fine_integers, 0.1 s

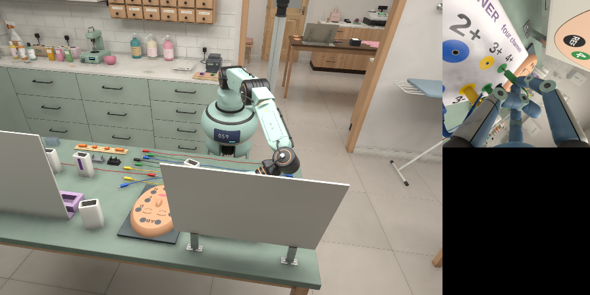R 699 46 101, 24 -76 -60, 19 -57 80, 14, tips 0 29 102, 8 3 144, -8 3 144. Base. Camera 1378 95 755, -84 -8 -54, -12 99 4
69900,4553,10070,21921,3521,1646,1414,0,2857,10212,757,334,14386,-774,318,14376,0,0,0

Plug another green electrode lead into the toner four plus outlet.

69856,4383,9769,21932,3530,1645,0,0,2848,10219,-119,281,13947,115,236,13942,6,5,1
